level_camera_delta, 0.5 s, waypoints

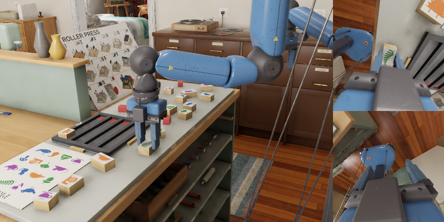R 454 350 1317, 0 100 0, 81 0 59, 94. L -61 415 817, 0 100 0, -90 0 44, 33. Base. Camera 456, -1 37 93, 100 3 0

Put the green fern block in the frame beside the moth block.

R500500500 L482469510500531500491 B500500500
